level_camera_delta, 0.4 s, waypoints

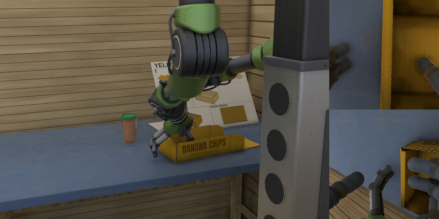R -15 366 1332, -55 81 -21, 72 58 37, 50, tips 0 -32 129, 12 35 132, -12 36 132. L 10 451 1276, -24 87 44, 92 6 39, 86, tips 0 52 145, 12 -51 147, -12 -51 146. Base. Camera 1263, 0 24 97, 100 1 0

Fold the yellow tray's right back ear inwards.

R596496566521517499496t500499500i500497499m500495499 L511501514488501496499t500500500i500500500m500500500 B500500500
